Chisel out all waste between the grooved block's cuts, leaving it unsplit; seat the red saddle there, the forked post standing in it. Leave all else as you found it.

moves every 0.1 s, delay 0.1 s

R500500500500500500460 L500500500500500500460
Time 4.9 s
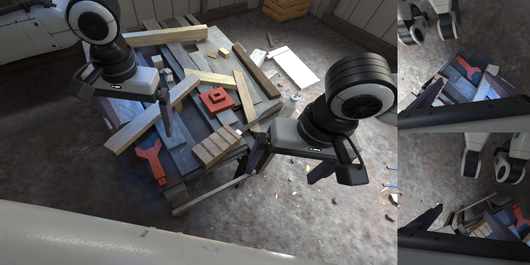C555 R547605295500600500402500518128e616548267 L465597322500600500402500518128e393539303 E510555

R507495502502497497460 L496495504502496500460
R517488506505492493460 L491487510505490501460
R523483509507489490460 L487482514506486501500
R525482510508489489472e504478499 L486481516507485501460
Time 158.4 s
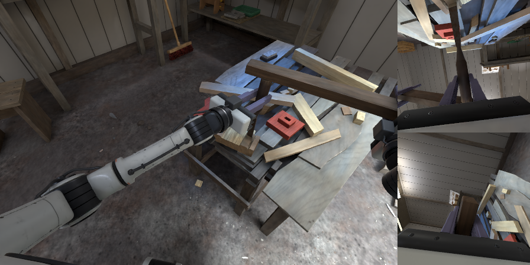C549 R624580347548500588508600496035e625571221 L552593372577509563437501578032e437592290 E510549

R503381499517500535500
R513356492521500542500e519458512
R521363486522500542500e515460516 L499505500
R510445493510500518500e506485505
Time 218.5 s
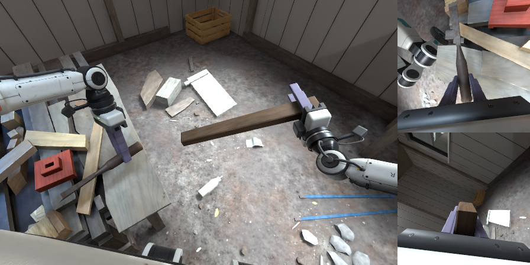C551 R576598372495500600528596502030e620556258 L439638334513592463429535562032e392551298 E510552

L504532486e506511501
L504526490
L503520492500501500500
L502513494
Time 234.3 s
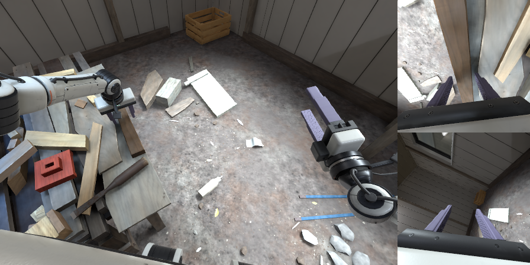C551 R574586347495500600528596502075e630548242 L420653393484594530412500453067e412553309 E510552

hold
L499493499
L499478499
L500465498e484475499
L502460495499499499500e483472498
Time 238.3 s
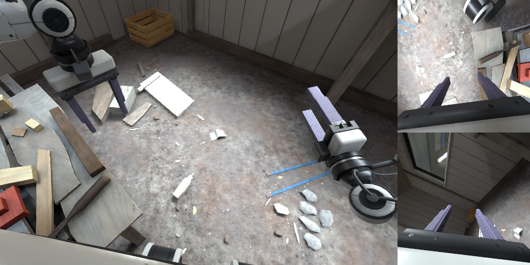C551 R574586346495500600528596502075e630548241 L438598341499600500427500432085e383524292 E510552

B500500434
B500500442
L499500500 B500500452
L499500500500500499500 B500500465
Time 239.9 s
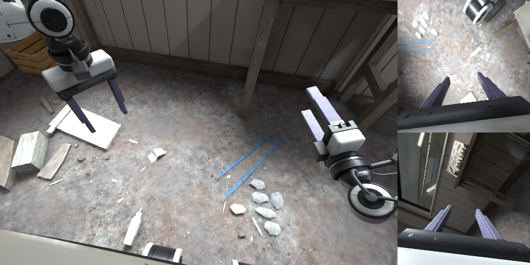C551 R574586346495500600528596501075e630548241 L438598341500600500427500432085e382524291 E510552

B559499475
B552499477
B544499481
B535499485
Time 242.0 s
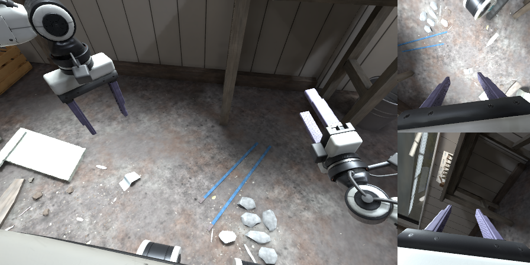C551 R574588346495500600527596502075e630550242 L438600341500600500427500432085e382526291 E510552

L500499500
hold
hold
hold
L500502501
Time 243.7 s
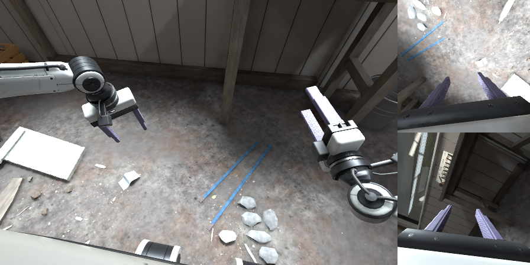C551 R574586346495500600528596502075e630548241 L444630353506598518410513459085e385537295 E510552

L510554505512524501500
L509553502513526502500
L506550498514528503500
L503545495514529505500
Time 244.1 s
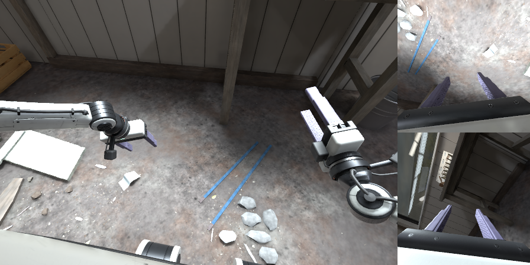C551 R574586346495500600528596502075e630548242 L448653355513594532401515496085e388548296 E510552

L501541492514530506500
L499538489513532507500
L497536483511533508500
L498534478510534509500e501515494
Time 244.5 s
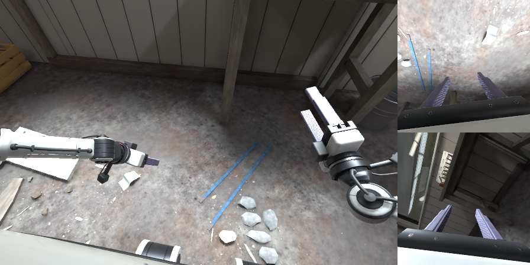C551 R574586346495500600528596502075e630548242 L448671351522588541410502544085e389557293 E510552

L498534471509536509500e502512496
L499533464507537509500e501513494
L498532457506538508500e501513493
L497532452504539508500
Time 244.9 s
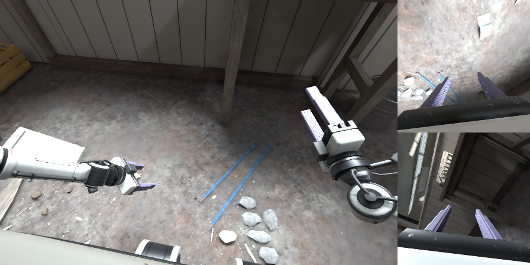C551 R574586346495500600528596502075e630548242 L448685337533587537447484583085e390563291 E510552

L495530448502539508500
L493528446501538507500
L490526446501537506500
L488523448500536506500
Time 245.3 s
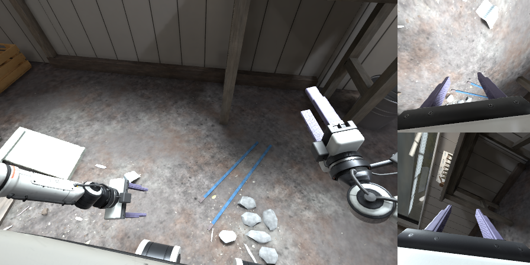C551 R574586346495500600528596502075e630548242 L444698314540590518504478598085e390569288 E510552

L486520450499534506500
L483518454500533506500e501508495
L480517456500532505500
L476517455499533506500
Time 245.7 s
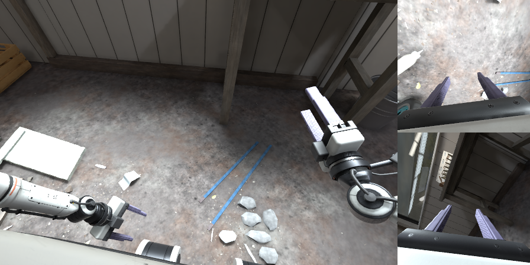C551 R574586346495500600528596502075e630548242 L439706294537593500550480584085e391572286 E510552

L475515461499530506500e502507496
L476512468499528505500e502507495
L474511470499526505500e501506495
L475510474499524505500e501506496
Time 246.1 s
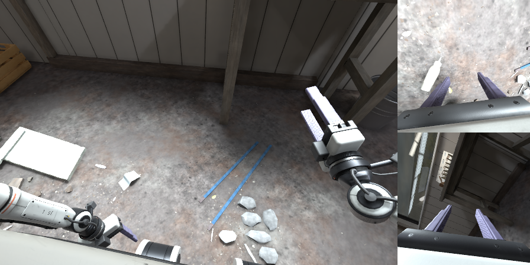C551 R574586347495500600528596502075e630548242 L427713277525595484584487553085e391576283 E510552

L475509477499522505500e501506496
L476508480499521504500e502505497
L476506483499519504500e502504497
L478505487500517504500e501504497
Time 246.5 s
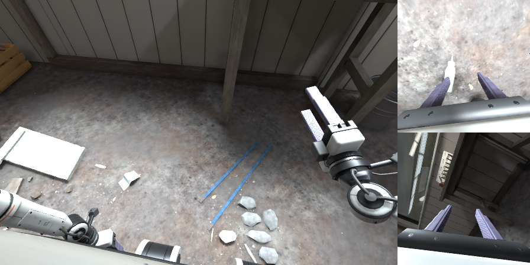C551 R574586346495500600528596502075e630548242 L416716268512596477597493522085e391578281 E510552

L481505489500514504500e500504497
L484504491499512503500e501504497
L487503494499510502500e501502498
L490502496500508502500e501502499
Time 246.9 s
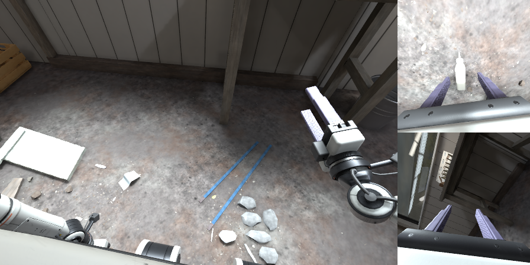C551 R574586346495500600528596502075e630548242 L408718263502597474600498502085e391579279 E510552

L492502496500506502500e500501499
L495501497500504501500
hold
hold
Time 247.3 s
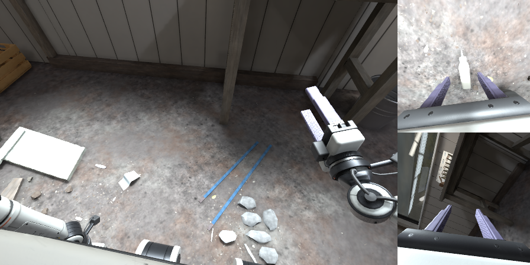C551 R574586346495500600528596502075e630548242 L405719262498597474600500494085e392580279 E510552

L501513496500500500490e506512491
L502526491e514525484
L501530487499500500500
L500528491
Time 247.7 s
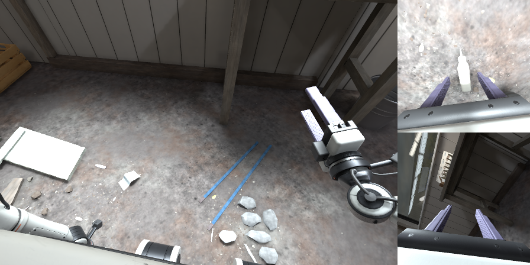C551 R574586346495500600528596502075e630548242 L406726259498596474600500493085e395585275 E510552

L500525493
L500522495
L499520496
L499518496
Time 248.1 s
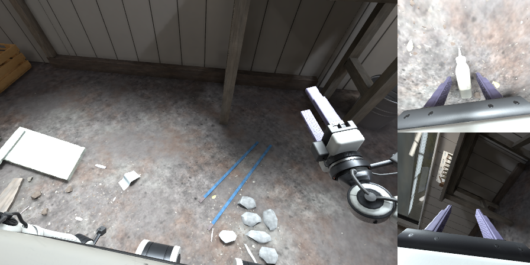C551 R574586346495500600528596502075e630548242 L406736256499596473600500494075e403596267 E510552

L499511497
hold
hold
L500500500500500500460
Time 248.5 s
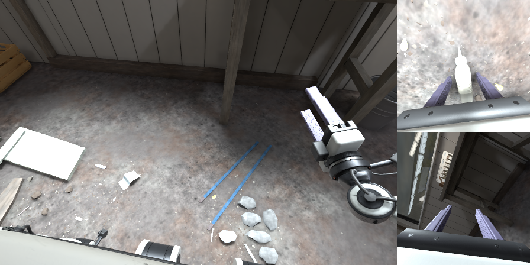C551 R574586346495500600528596502075e630548242 L406740255498596473600500493075e409601262 E510552

L500500500500500500460
L500500500500500500460
hold
L500500500500500500460
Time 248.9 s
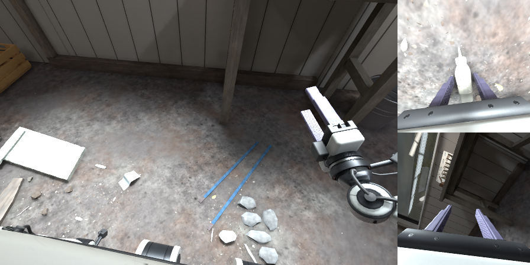C551 R574586346495500600528596502075e630548242 L406740255498596473600500493060e409601262 E510552

L500500500500500500460
L500500500500500500490
L500500500500500500490
L500500500500500500490
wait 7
L500500499
hold
hold
hold
L500490501501501500500
L500481502
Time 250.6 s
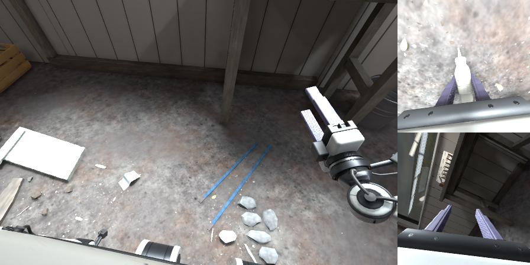C551 R574586346495500600528596502075e630548242 L406740255498596474600500493042e409601262 E510552

L499476506503500500500e473474524
L501475509505499500500e474474519
L502474511507499499500e471475508
L503475513508499499500e469478494
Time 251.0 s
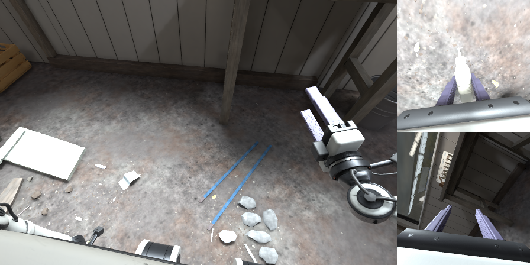C551 R574586346495500600528596502075e630548242 L406730258498598480600501492042e398591271 E510552

L502476516509500499500e470480485
L500483514507500499500
L499493507
hold
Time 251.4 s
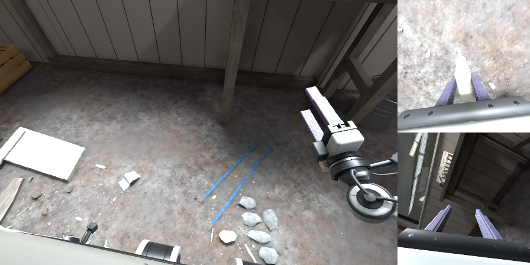C551 R574586347495500600528596502075e630548242 L406722264499600491600500493042e386582267 E510552

hold
L496481513503500500500
L493462527505499501500
L490455532506498501500
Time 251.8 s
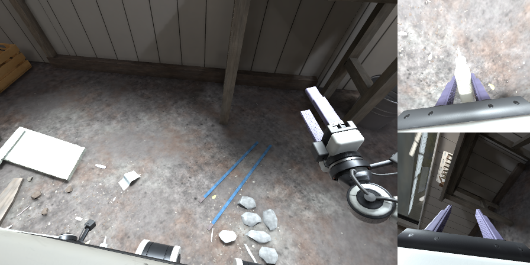C551 R574586346495500600528596502075e630548242 L406719266499600493600500493042e384580267 E510552

L492456531506498500500
L491456531506499501500
L491456531506499501500
L491456532506498501500
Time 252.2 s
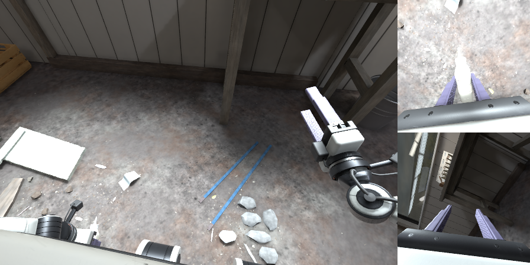C551 R574586346495500600528596502075e630548242 L402699279498600502600502496042e373564265 E510552

L491456531506498501500
L492456531506499500500
L491456531506499500500
L491456531506498501500
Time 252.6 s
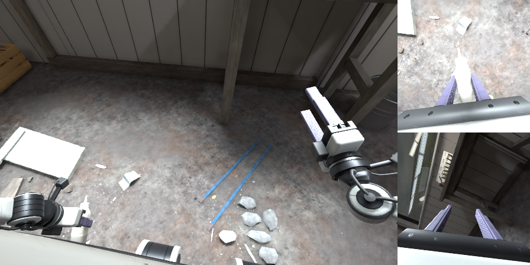C551 R574586346495500600528596502075e630548242 L398677295497599512600504498042e367550262 E510552

L492459529506498501500
L495474518
L498491507
hold
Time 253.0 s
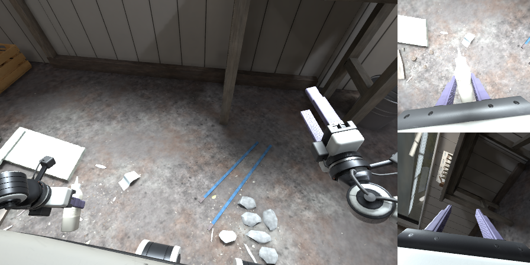C551 R574586347495500600528596502075e630548242 L395664304496598518600504501042e364540258 E510552

hold
L518498502500503494500
L537495505501506487500
L545492508502507484500
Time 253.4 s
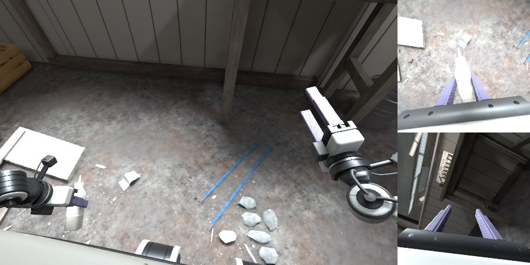C551 R574586346495500600528596502075e630548242 L400663305502598519600498497042e364540258 E510552

L544489509503507484500
L543486512505507485500
L542483514507506485500
L541480515508506485500
